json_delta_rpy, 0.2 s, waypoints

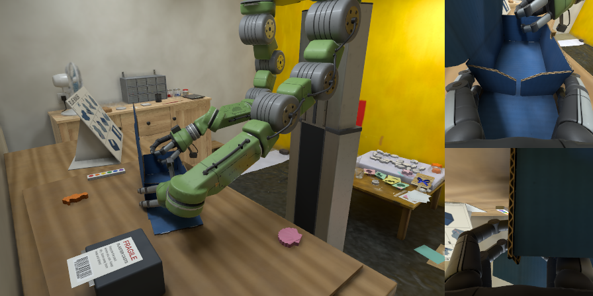R 557 -95 78, 89 -10 -45, 8 100 -5, 9, tips 19 -12 128, 18 13 128, -18 4 130, -18 -6 129. L 558 107 40, -5 -91 -42, -100 5 1, 126, tips 18 77 145, 18 -77 145, -18 -78 144, -18 78 145. Base. Camera 719 849 442, -39 -86 -34, -91 42 -2

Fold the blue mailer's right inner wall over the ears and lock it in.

{"right": {"position": {"x": -0.7, "y": -0.8, "z": 0.5}, "grip": 0.00, "thumb": {"thumb_x": -0.1, "thumb_y": 8.5, "thumb_z": -4.3}, "index": {"index_x": 0.0, "index_y": -12.5, "index_z": -6.5}, "middle": {"middle_x": 0.0, "middle_y": -17.5, "middle_z": -12.4}, "ring": {"ring_x": 0.0, "ring_y": 16.5, "ring_z": -11.4}}, "left": {"position": {"x": 0.2, "y": -0.1, "z": -0.1}, "rotation": {"roll": -0.1, "pitch": 0.0, "yaw": 0.0}, "grip": 0.97, "thumb": {"thumb_x": -0.3, "thumb_y": -3.6, "thumb_z": 1.4}, "index": {"index_x": 0.0, "index_y": 5.8, "index_z": 2.2}, "middle": {"middle_x": 0.0, "middle_y": 0.3, "middle_z": 0.3}, "ring": {"ring_x": 0.0, "ring_y": 0.6, "ring_z": -0.5}}, "base": {"forward": 0.0, "left": -0.1, "turn_left": 0.0}}
